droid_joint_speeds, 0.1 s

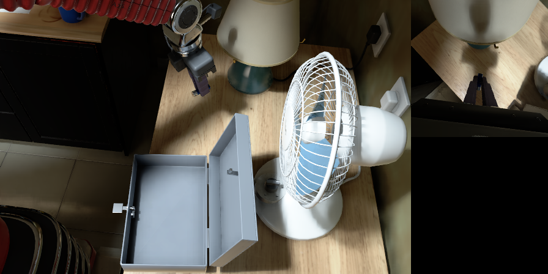R joints 44 38 87 -3 40 9, 518 -491 848, 16 -20 -97, -78 -63 0, 13. Camera -94 -530 1544, 56 2 -83, 10 -99 4

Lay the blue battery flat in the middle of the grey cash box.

[0.29, -0.41, 0.58, 0.38, -0.16, -1.23, 1.00]
